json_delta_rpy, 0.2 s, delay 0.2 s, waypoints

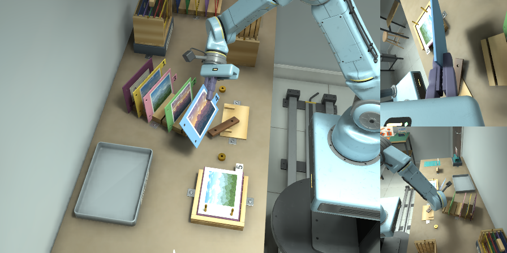R 519 34 945, 6 86 -50, 82 -32 -47, 2. Camera 474 866 1859, 7 -62 -78, -99 -14 3

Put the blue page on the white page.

{"arm": {"position": {"x": -16.7, "y": 48.6, "z": 5.1}, "rotation": {"roll": 2.6, "pitch": 17.5, "yaw": 2.3}, "grip": 0.00}}
